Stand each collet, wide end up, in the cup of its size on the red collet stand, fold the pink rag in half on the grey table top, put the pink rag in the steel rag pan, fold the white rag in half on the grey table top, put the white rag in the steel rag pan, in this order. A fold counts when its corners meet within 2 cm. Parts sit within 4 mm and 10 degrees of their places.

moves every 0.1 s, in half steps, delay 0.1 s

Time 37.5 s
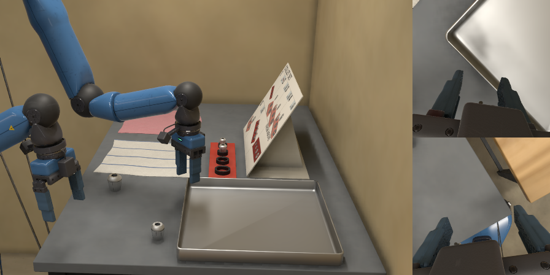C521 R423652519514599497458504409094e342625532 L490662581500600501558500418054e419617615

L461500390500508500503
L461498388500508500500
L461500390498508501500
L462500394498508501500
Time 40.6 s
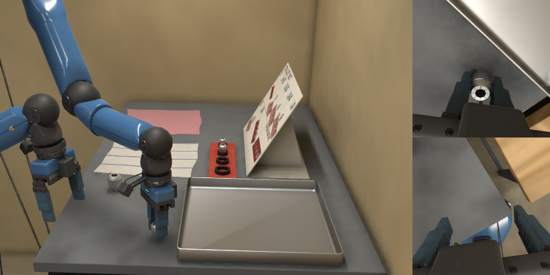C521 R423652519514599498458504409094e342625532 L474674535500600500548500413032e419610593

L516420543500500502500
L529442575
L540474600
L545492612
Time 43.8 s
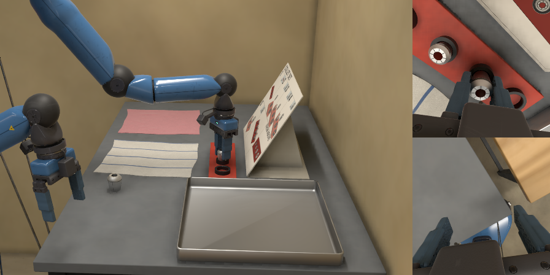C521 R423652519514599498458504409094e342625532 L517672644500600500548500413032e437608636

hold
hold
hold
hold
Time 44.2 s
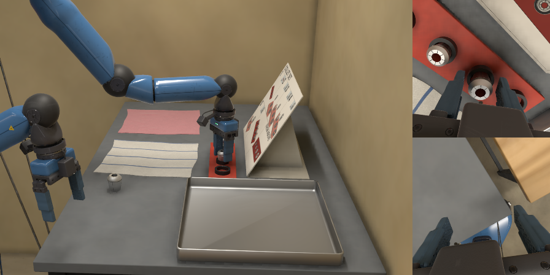C521 R423652519514599498458504409094e342625532 L517673644500600500548500413049e437608636

hold
L498478500
L493454496500500500503
L467448482
L436456466500500500505
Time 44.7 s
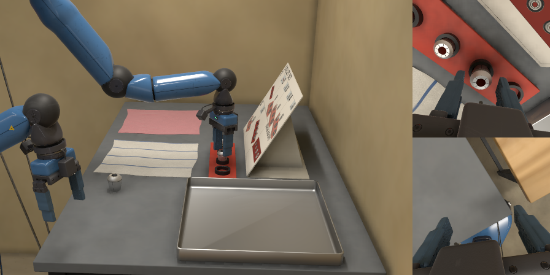C521 R423652519514599498458504409094e342625532 L515666643500600500548500413049e436609636

L412476454
L402492448
L396500444
L396502444500500502505
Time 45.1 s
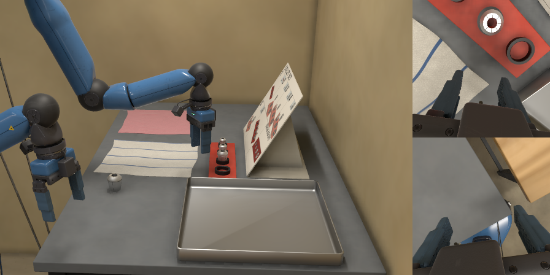C521 R423652519514599498458504409094e342625532 L496661632501600500548500413054e420618631

L396504444500500500500
L396502444
L394502444499500498500
L396502444499500498505
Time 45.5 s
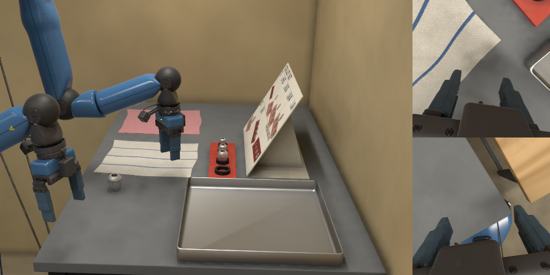C521 R423652519514599498458504409094e342625532 L473662620502600500548499412059e398624629

L396502446
L396502446499500504500
L402502448
L411502452500500502503
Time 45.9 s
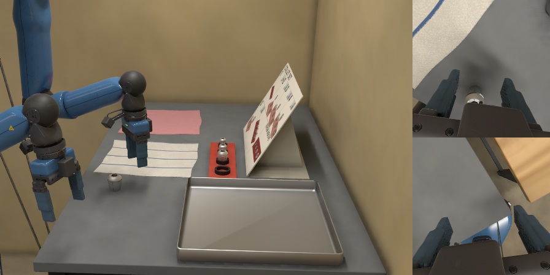C521 R423652519514599498458504409094e342625532 L450662608502600500548499412064e378625632

L430502465499500504500
L452500476
L476500488
hold
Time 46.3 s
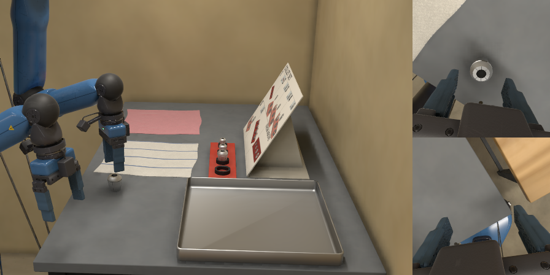C521 R423652519514599498458504409094e342625532 L437662600501600500548500412067e370624638

hold
hold
hold
L502518499
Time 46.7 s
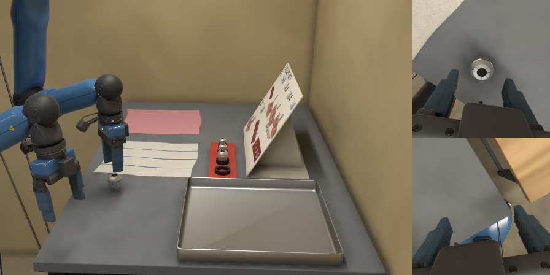C521 R423652519514599498458504409094e342625532 L437662600500600500548500413067e369624639

L504536499501500502500
L502548500
L502552500500500500465
L500546500
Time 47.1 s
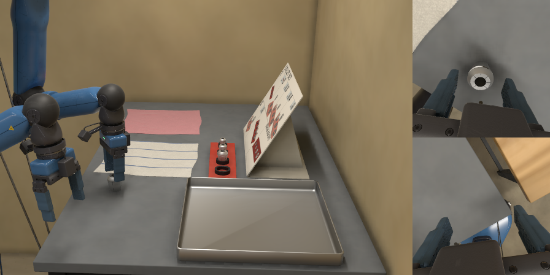C521 R423652519514599498458504409094e342625532 L437670600499600501548501413067e369624639

L498532500
L498514500
hold
L500500500
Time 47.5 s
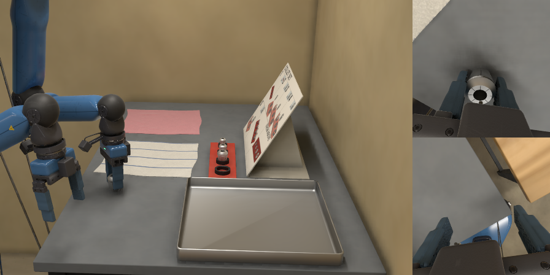C521 R423652519514599498458504409094e342625532 L437676600499600500548501413040e368623639

L500500500500500500490
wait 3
L500478500
L504454501
L518430504499500498500
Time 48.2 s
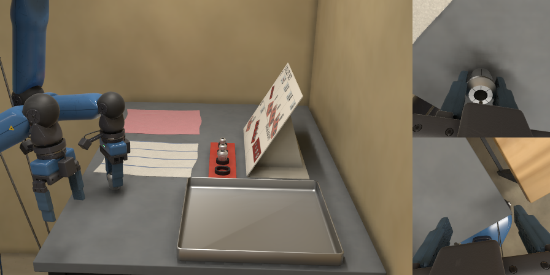C521 R423652519514599498458504409094e342625532 L437673600500600500548500412040e368623639

L536418511498500493500
L567438520498500491500
L594468527498500491500
L608488532
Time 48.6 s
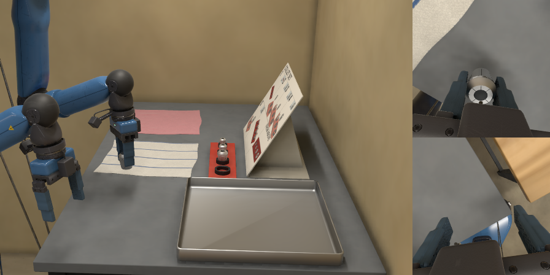C521 R423652519514599498458504409094e342625532 L448659604504600498548496412040e374624635

L611496533
L609498532502500499500
L607498534504500501500
L605498533502500507500
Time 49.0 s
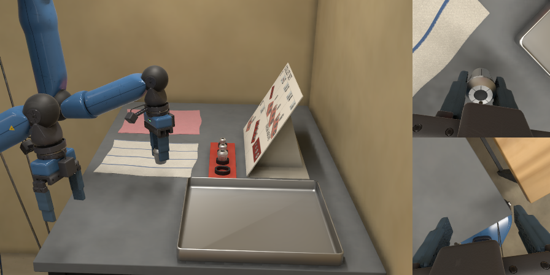C521 R423652519514599498458504409094e342625532 L473659611505600499548496413040e393625628

L605498533502500509500
L609496534
L609496534502500500500
L602498531
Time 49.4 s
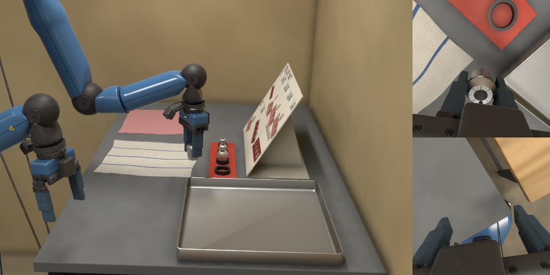C521 R423652519514599498458504409094e342625532 L496658619500600500548500413040e416619627

L590496528
L569496521
L546496513
L523498506
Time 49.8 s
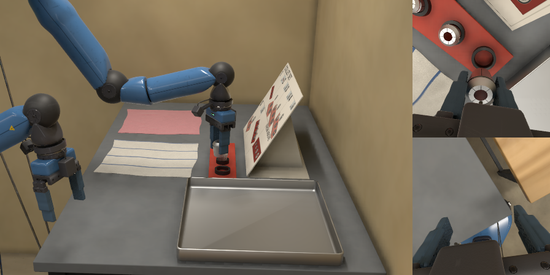C521 R423652519514599497458504409094e342625532 L514658625500600500548500412040e434611628

hold
hold
hold
L500518500
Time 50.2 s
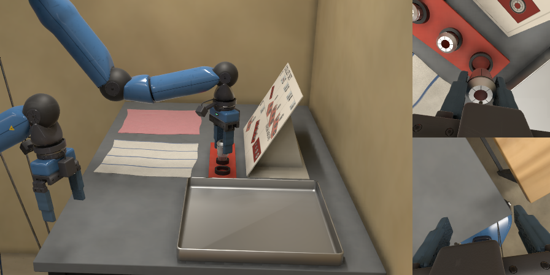C521 R423652519514599498458504409094e342625532 L516658625500600500548500412040e436609628

L500540500
L498548501
L498544500498500500500
L500536500
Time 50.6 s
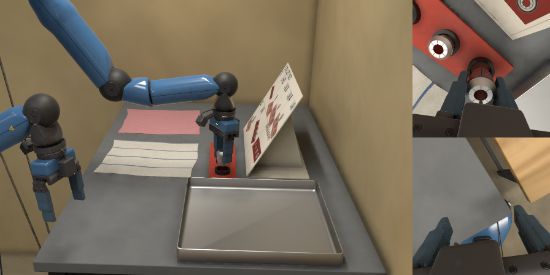C521 R423652519514599498458504409094e342625532 L516667625500600500548500412040e436609628

L500528500500500500517
L500514500
hold
L498498500
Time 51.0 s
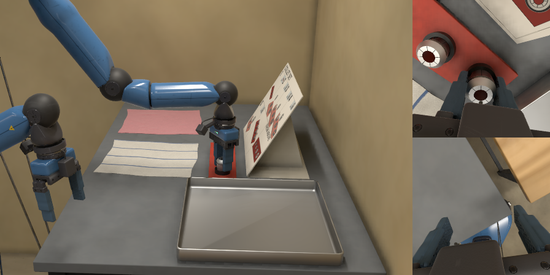C521 R423652519514599498458504409094e342625532 L516673625500600500548500412040e436609628

hold
hold
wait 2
R515502516500484502494 L500490500500516500500
R533504535499464504483 L500480500500534500500
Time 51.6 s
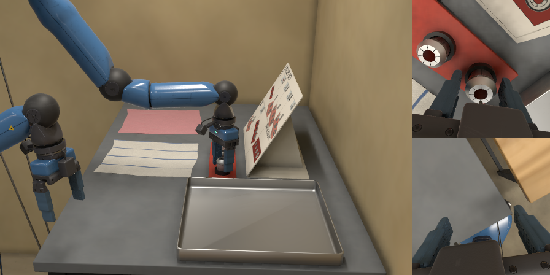C521 R423652519514599498458504409094e342625532 L516673625500600500548500412057e436609628

R553506554497446505500 L500468500500550500500
R566508569495430505476 L498462500500566500500
R572508577496422507500 L499462496500574500500
R574508577496422509489 L498466491500576500500
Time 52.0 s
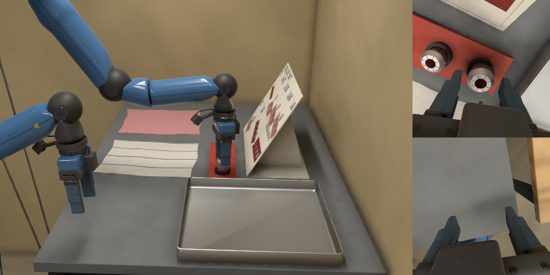C521 R434653530511599500496500400064e353624532 L516666625500600500512500401057e436609628

R571508575496424509500 L498468483500578500500
R566508569498428510495 L494472474500578500496
R551504553498444508500 L491478461500578500500
R533502535499462504500 L486488454502578500495
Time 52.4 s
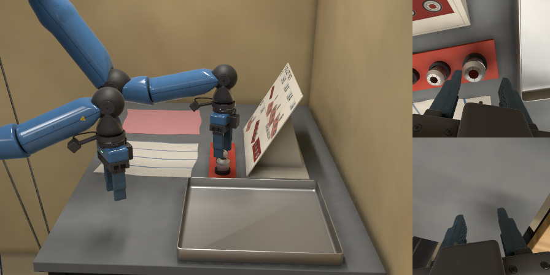C521 R450656547502600500552499415048e372619537 L515659621500600500454500411057e436609627

R515502516500482502500 L486494456502576500500
L489494460500576500500
L493496470500578500500
L495498478500578500500
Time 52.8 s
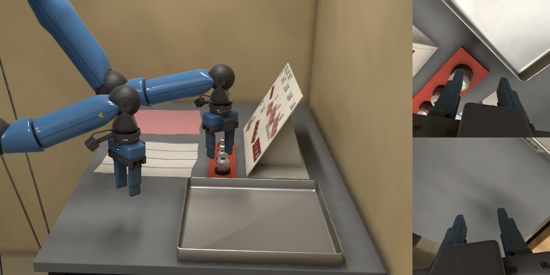C521 R454656552500600500567500425048e378616539 L513657612500600500412500453052e434610623

L496498483500578500500
L496498483500578500497
R500498500 L494498480500578500500
L493496480500576500500
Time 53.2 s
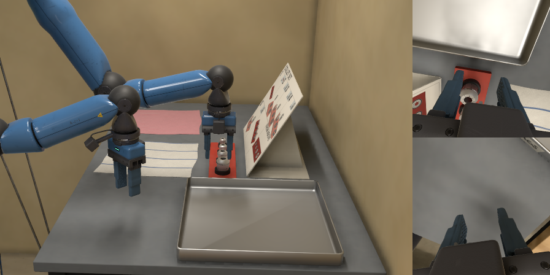C521 R454656552500600500566500425048e377616539 L512657607500600500401500511052e434610621

L494496480500574500500
L494498482500568500500
R500500500 L495498485500552500500
L498498489500534500500
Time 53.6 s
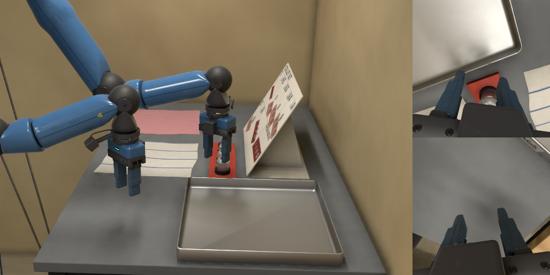C521 R454656551500600500566500425048e377616539 L511656603500600500422500563049e433610620

L499500496500518500500
hold
hold
hold
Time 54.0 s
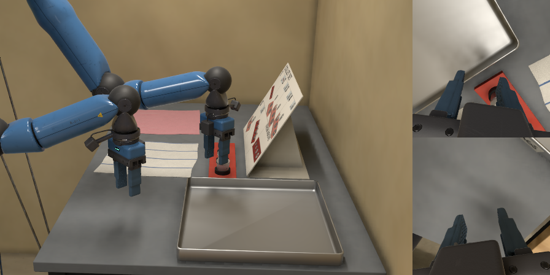C521 R454656551500600500566500425048e377616539 L510656601500600500434500575049e433610619

B500503505
B498511519
B496520536
B494527549
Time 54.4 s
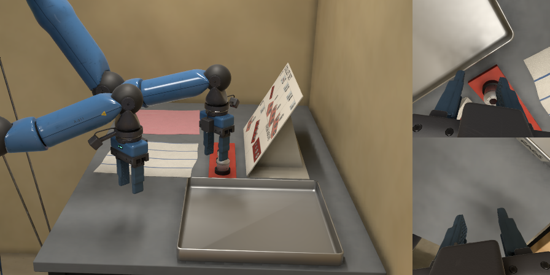C521 R456656558500600501569501428048e379616542 L510656610501600501431500572049e433610623

B493529553
L500500508 B493527548
B495519536
B498509519
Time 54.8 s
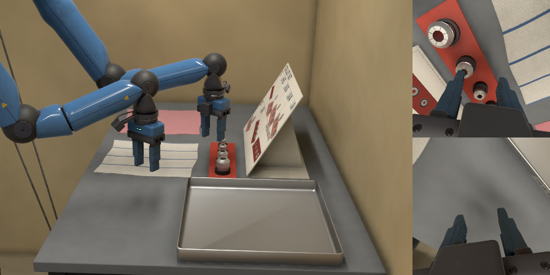C521 R462656590500600499579500439048e388616560 L508657650500600499421500561049e429610649

L497494485502500500500 B500505512
B500512524
B500522541
B500529551
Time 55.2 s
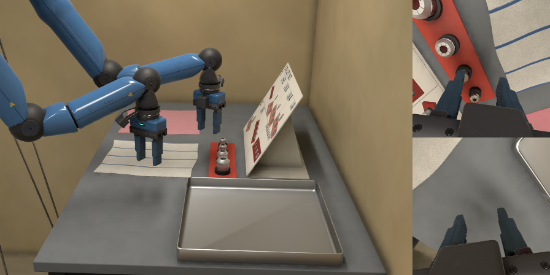C521 R463656599500600501583501445048e392616568 L505655662500600501417499555049e427610659

B499530553
B499527547
B500518533
B500507515
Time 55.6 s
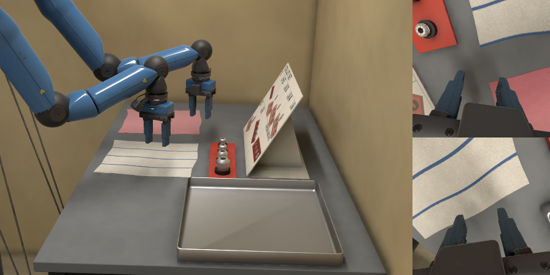C521 R466656634500600499591500458048e400616588 L497657702500600499409500542049e420610683

B501505513
B503513527
B505523543
B505529552
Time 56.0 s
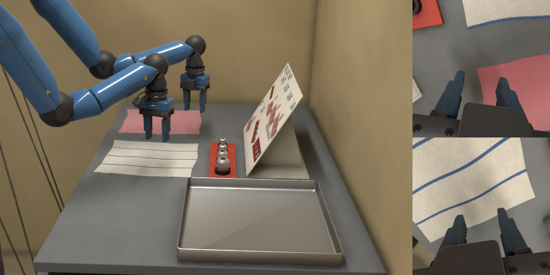C521 R465656642500600501593501464048e402616596 L492655712500600502407499536049e416610692

B505530553
B505525545
B503515529
B501506513
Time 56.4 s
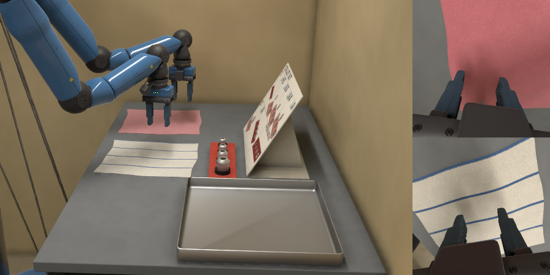C521 R463656676500600499598500479048e408616617 L479657749500600499402500521049e407610714

B503506515
B507514530
B510523545
B512528553
